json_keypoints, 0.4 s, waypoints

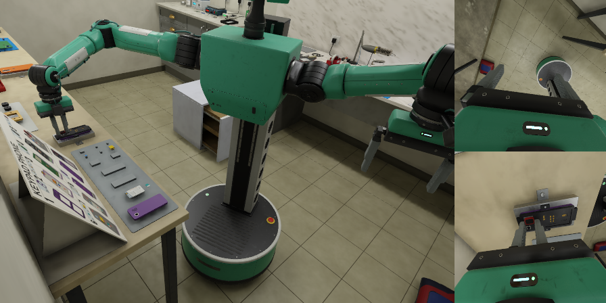R 472 -564 909, 4 9 -100, -93 38 0, 19. L 512 497 1191, 0 0 -100, 0 -100 0, 110. Base. Camera 1050 346 1521, -75 -30 -58, -43 90 9
{"right": {"points": [467.1, -574.2, 1028.5, 490.1, -571.2, 909.1, 453.5, -556.3, 908.9]}, "left": {"points": [512.2, 496.6, 1311.1, 512.1, 431.6, 1191.1, 512.0, 561.6, 1191.1]}, "base": [0.0, 0.0, 0.000]}

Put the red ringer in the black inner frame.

{"right": {"points": [468.2, -576.7, 1026.5, 489.7, -573.0, 907.2, 456.0, -559.3, 907.0]}, "left": {"points": [512.3, 496.9, 1310.8, 512.3, 431.9, 1190.9, 512.2, 561.9, 1190.8]}, "base": [0.1, -0.4, 0.001]}
